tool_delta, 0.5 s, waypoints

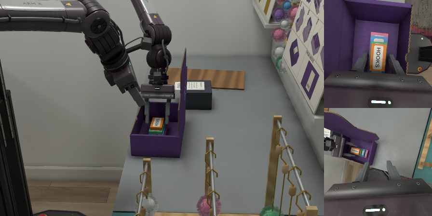R -74 497 1085, 35 87 33, 23 26 -94, 45. L -31 704 1329, -5 91 -42, -99 0 12, 56. Base. Camera 767, -1 44 90, 100 2 0

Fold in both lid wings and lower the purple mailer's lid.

R526507527522509457500 L480506425500500500492 B500500500
